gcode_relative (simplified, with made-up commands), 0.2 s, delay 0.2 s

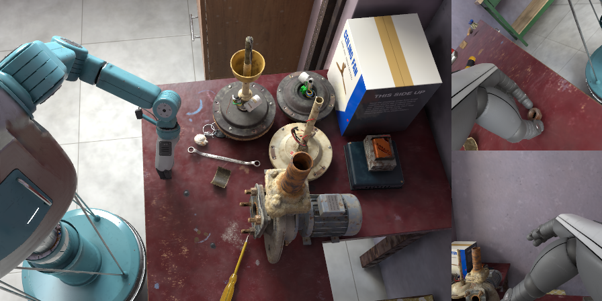R 425 -83 556, -12 79 -60, 81 43 40, 96, tips 15 -12 123, 21 106 124, 4 106 125. L 183 377 15, 0 0 -100, -60 80 0, 12, tips 15 -28 124, 15 -66 126, 6 -44 74. Camera 633 92 1256, -26 32 -91, 78 63 0

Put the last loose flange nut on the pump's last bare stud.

T2 G91 G1 X0.0 Y0.0 Z0.0 A0.0 B0.0 C0.0 S0.0
T2 M100 (thumb) 0.7 -13.0 -3.6
T2 M100 (index) 1.7 13.1 -4.6
T2 M100 (middle) 0.4 -0.6 -2.7
